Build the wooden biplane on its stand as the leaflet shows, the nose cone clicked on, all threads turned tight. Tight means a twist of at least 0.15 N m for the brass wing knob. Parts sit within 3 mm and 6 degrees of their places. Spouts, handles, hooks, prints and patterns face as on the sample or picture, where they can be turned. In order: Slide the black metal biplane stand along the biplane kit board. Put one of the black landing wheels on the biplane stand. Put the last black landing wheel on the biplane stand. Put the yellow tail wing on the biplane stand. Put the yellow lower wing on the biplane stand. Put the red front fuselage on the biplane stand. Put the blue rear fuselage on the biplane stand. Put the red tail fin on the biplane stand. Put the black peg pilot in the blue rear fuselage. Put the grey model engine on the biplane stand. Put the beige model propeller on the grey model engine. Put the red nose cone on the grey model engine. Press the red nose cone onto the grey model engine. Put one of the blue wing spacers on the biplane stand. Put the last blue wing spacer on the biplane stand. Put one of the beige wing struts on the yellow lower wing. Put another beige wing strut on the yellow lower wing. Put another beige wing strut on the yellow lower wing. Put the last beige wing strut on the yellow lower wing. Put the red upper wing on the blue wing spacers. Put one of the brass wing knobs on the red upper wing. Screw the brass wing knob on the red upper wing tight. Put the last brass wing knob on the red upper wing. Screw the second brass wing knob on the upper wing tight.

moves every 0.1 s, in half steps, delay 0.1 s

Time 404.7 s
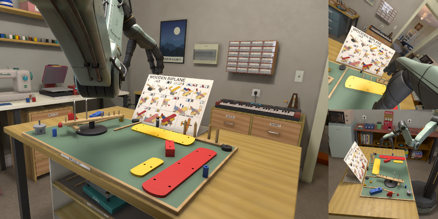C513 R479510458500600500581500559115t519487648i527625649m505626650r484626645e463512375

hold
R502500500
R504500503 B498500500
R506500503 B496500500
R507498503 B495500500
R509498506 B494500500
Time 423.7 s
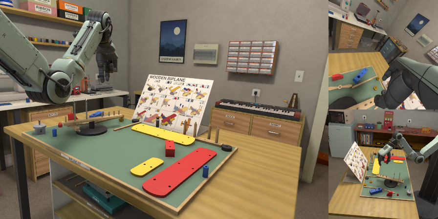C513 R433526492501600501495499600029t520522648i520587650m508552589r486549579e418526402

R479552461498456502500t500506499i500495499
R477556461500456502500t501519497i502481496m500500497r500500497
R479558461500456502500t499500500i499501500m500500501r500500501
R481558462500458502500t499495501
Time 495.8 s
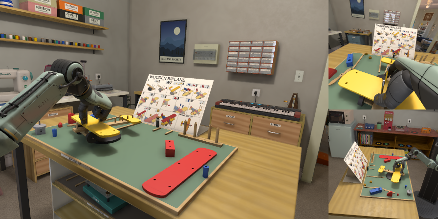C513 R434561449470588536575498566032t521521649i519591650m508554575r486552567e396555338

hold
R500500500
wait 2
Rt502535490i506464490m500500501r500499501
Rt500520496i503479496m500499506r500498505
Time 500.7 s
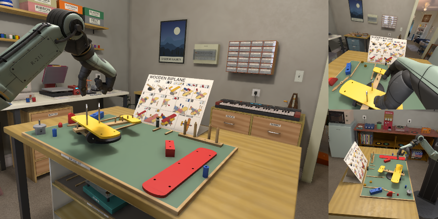C513 R441530435470588536575498566037t519518649i520595650m508552589r486549580e395532336

hold
R504486501500498500500t500498500i499501500
R510476500498496498500t500495500i499505500
R533478498495490495500t500492500i500508500
R556486496493482493500t500490500i500510500
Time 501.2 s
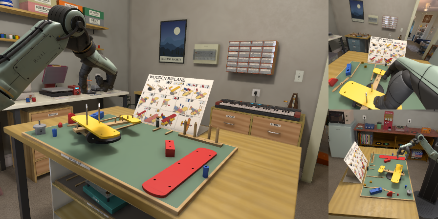C513 R443526435470589535573498568041t519515649i519598650m508552589r486549580e399532341

R572502495492474488500t500489500i500511500
R580516495490472486500t500489500i500511500
R582524495488472486500t500492500
R580530495488472486500
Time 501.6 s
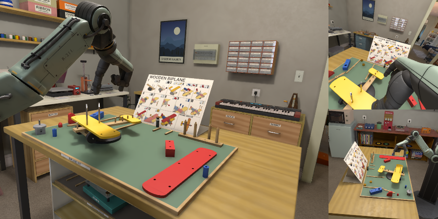C513 R459528433473593523559497581062t519501649i519612650m508552589r486549580e412530349

R578534496490472486500
R578538494490474486500
R578540494490474486500
R576542494490474486500
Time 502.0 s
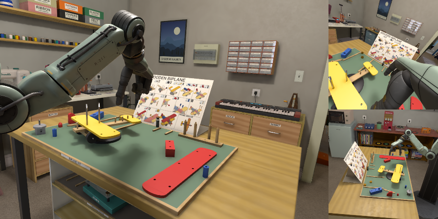C513 R477536432479597510540499592066t519498649i519614650m508552589r486549580e423526354

R574544494491474484500
R574546496491474484500
R572548495490476486500
R570552495490476486500
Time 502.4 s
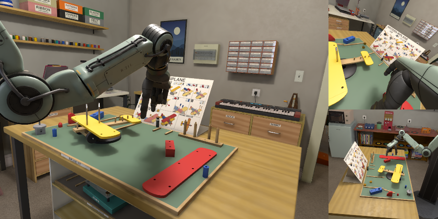C513 R492545430487599500522503598066t519498649i519614650m508552589r486549580e431522357

R568556495490476486500
R562560495492478486500
R547558497496484489500
R531552498497490493500
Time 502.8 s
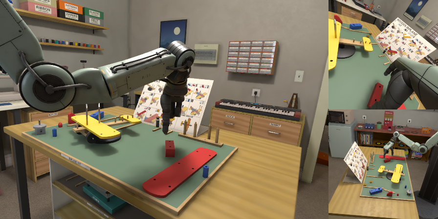C513 R509560428497600491503509600066t519498649i519614650m508552589r486549580e442516362

R514538499497494495500
R504524499
R500516500
R500510500
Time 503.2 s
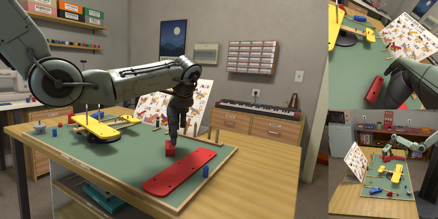C513 R513568428500599489499511599066t519498649i519614650m508552589r486549580e444515362

R500504500
hold
R498500500
hold
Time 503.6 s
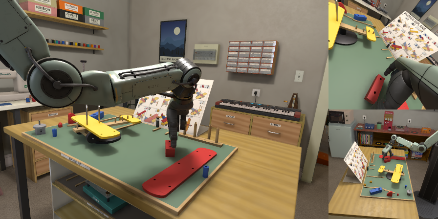C513 R513569428500599489499511599066t519498649i519614650m508552589r486549580e443515362

hold
hold
R500512500
R500524500
R498528500
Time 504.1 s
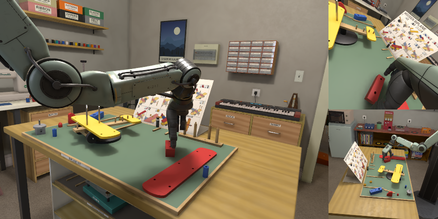C513 R512571428500599489499511599066t519498649i519614650m508552589r486549580e443515362

R498524500
R500514500
hold
hold
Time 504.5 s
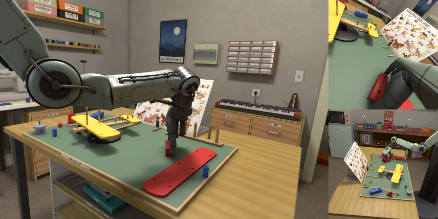C513 R513575428500599489499511599066t519498649i519614650m508552589r486549580e443516362

Rt500502500
Rt500506500i500496500
Rt500509500i500493500
Rt500510500i500491500
Rt500510500i500490500
Rt500504500i500498500
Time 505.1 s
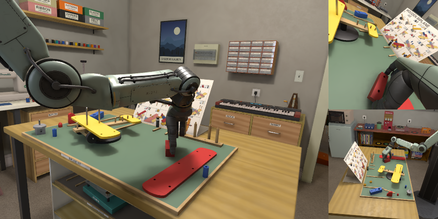C513 R512575428500599489499511599054t519506648i519607650m508552589r486549580e443516362

Rt501512500i501489500m500500497r500500497
Rt501521499i502480500m500500496r500500496
Rt501523499i502477500m500500496
Rt501526498i502475499m500500496r500500497
Rm500500496r500500497
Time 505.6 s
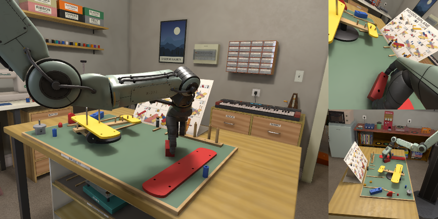C513 R512575428500599489499511599053t519508649i519607650m508552585r486549576e443516362

Rm500500496r500500497
Rm500500496r500501497
R498498500m500500496r500501497
R500486500
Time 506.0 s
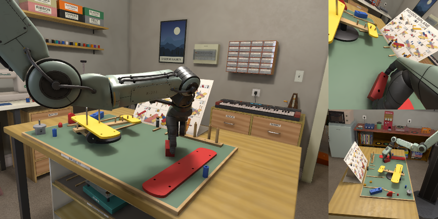C513 R512575428500599489499511599052t519508649i519607650m508552580r486549573e443516362

R498470502m500501497r500501497
R485448505500506500500
R466434508500510500500
R445430510500516500500m500501499r500501498
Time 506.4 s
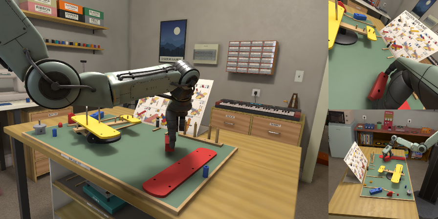C513 R510566429500599490502510599053t519508649i519607650m508553576r486551569e440517361

R430434515500522500500
R421440518500526500500
R417444519500526502500
R415450519500526502500
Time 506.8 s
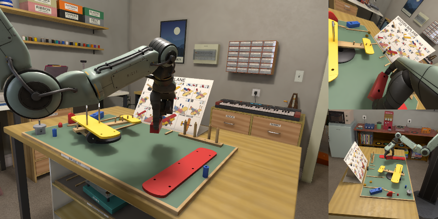C513 R494552432499600490519510598053t519508649i519607650m508554575r486552567e428523360

R415452519500526502500
R413454518500526502500
R413456520500528502500
R413460520500528502500
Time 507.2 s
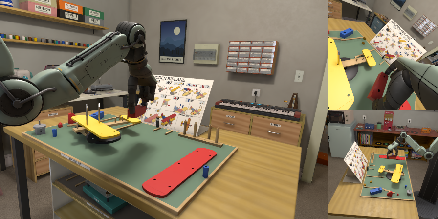C513 R475541436497600491539509592053t519508648i519607650m508554575r486552567e418526360

R413462520500526502500
R413464520500526502500
R411466520500528500500
R408472521500528500500
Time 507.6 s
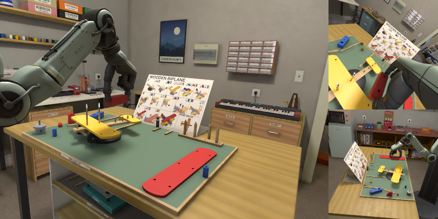C513 R456533441495600493558509581053t519508648i519607650m508554575r486552567e409527362

R411482520500528502500
R426498517500524502500
R442514514500518502500
R466522508498510502500
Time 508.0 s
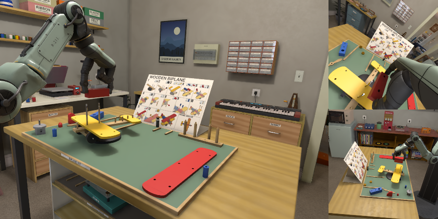C513 R438530445493600494573509568053t519508648i519607650m508554575r486552567e403528363

R487522504
R500518502
R502512500
hold
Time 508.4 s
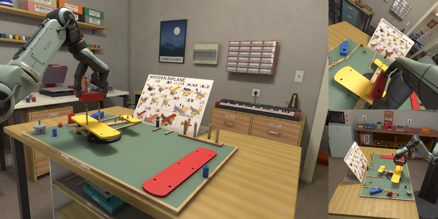C513 R435535446493600493575510566053t519508648i519607650m508554575r486552567e401528362

hold
hold
R500502500502500500500
R498506500504500501500
R498506498
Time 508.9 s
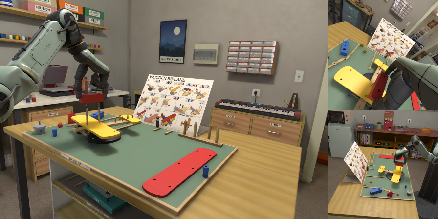C513 R435536446492600494575509566053t519508648i519607650m508554575r486552567e401529360

R500504500
R500506500
R500508500
R500508500
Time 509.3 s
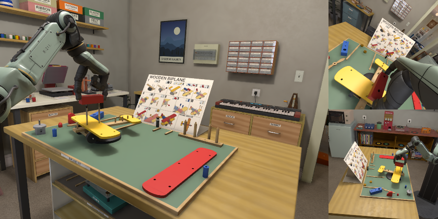C513 R434537446492600495575509566053t519508648i519607650m508554575r486552567e401529359

R500508498502500500500
R498508498504500501500
R498506498504500501500
R499504496504500501500
